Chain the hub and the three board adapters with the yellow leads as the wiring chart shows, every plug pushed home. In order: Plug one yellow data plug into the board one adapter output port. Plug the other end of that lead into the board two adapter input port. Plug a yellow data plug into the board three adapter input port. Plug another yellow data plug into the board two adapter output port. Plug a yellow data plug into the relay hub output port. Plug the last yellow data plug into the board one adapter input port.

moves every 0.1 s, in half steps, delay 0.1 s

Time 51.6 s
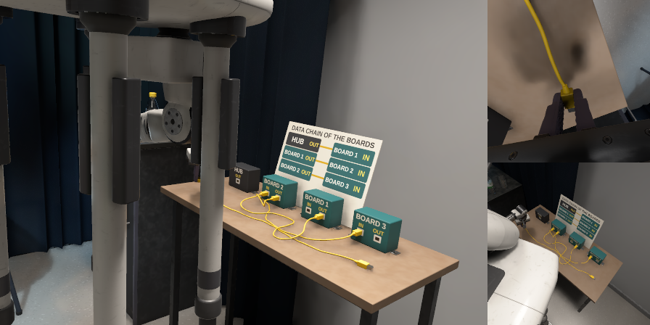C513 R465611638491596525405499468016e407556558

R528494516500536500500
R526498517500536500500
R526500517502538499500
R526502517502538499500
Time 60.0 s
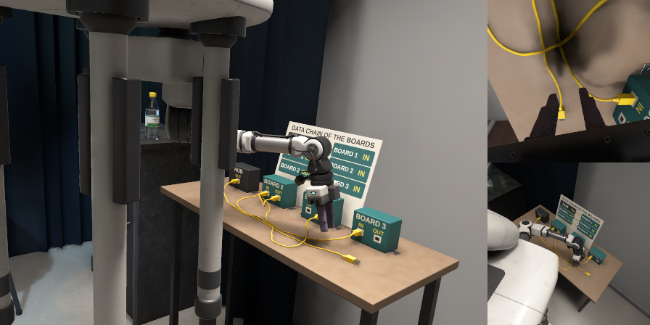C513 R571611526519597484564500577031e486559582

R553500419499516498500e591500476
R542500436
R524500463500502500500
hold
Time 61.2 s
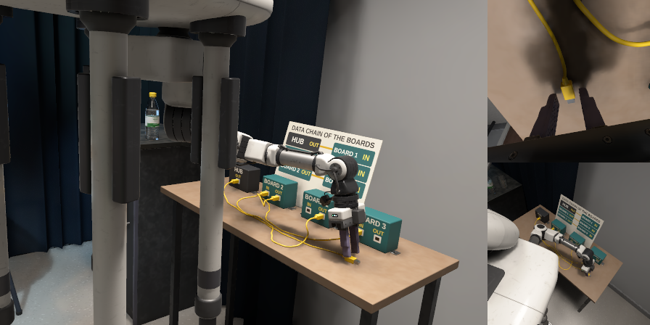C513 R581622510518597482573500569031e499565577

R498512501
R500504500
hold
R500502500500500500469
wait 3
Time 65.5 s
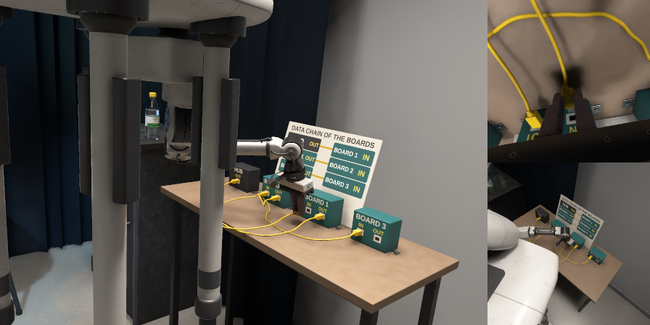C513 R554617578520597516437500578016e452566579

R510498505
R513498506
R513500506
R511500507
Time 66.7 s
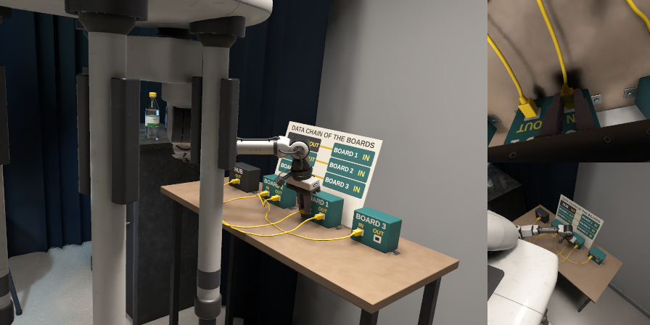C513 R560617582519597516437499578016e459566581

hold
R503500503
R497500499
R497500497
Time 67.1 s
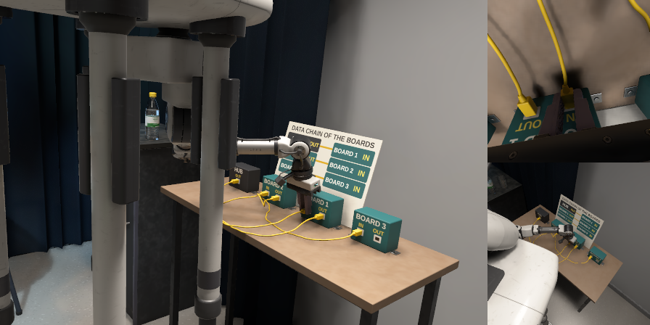C513 R560617582520597517437499578016e458566580

hold
hold
R497500497498500501515
hold
hold
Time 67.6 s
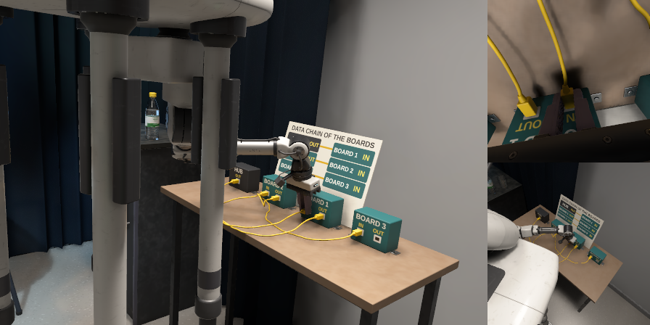C513 R560617582520596517437500578016e457566580

hold
hold
hold
hold
hold
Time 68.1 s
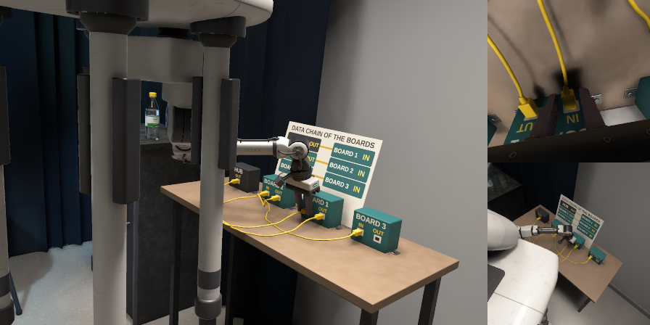C513 R559617582520597516437500578031e457566580

R489472493e493482504
R477444482e484470508
R465426471
R457420464
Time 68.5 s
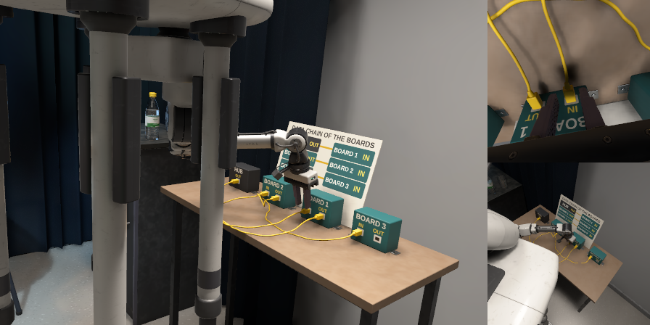C513 R555607579520597517437500578031e454562581

R449420460
R446424459
R454436462e473472501
R465452471e484472501
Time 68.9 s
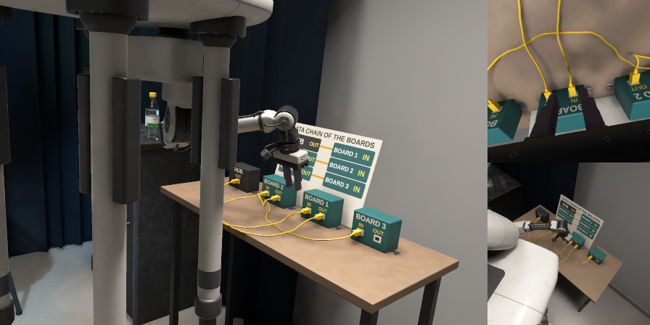C513 R544590570520596517437500578031e447556581

R480474485
hold
hold
hold
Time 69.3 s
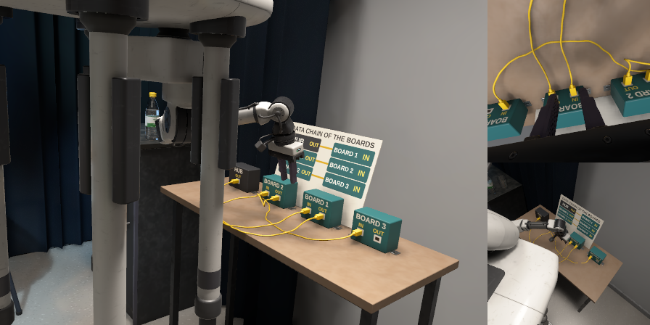C513 R542587568520597517437500578031e445554581

hold
hold
hold
hold
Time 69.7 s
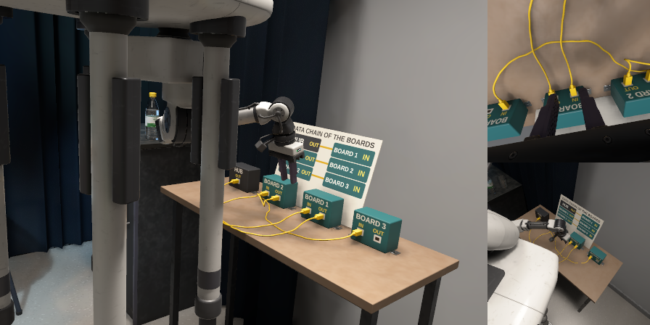C513 R542587568520597516437500578031e445554581

hold
hold
hold
hold
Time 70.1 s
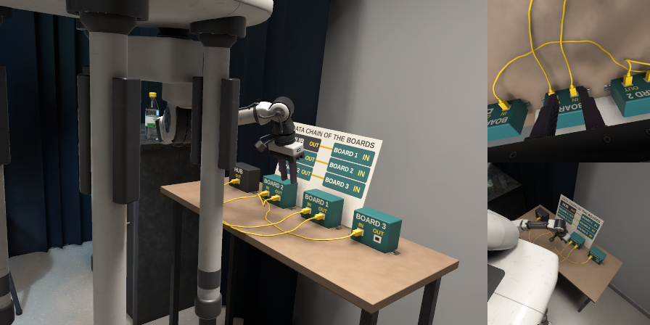C513 R542587568520597516437500578031e445554581

done
